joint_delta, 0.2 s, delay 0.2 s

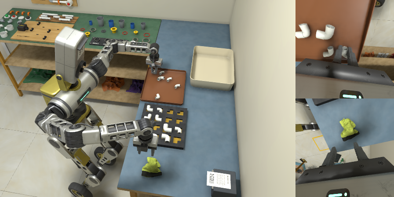R joints 118 17 -119 69 -58 82 -62, 533 -110 184, 0 0 -100, 97 26 0, 55. L joints 118 112 -116 93 -100 91 -99, 242 605 35, 0 0 -100, -99 -12 0, 17. Torso joints 361. Base. Camera 855 -704 1292, -31 61 -73, 90 44 -2

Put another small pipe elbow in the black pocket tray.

R500500500498500501499500 L510462562550525581494483 T499 B500500500
